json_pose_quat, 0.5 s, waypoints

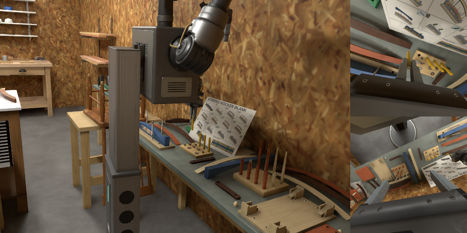R 315 37 654, 0 0 -100, 0 100 0, 110. L 408 454 172, 0 0 -100, 34 -94 0, 10. Base. Camera -338 -1168 667, 35 90 -27, 94 -35 5
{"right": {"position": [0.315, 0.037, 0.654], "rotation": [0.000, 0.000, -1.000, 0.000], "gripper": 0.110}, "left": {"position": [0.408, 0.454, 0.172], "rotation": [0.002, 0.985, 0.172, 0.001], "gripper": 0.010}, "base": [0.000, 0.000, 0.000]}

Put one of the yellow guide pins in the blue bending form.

{"right": {"position": [0.315, 0.038, 0.654]}, "left": {"position": [0.412, 0.549, 0.183], "rotation": [-0.002, 0.993, 0.120, 0.000], "gripper": 0.000}}
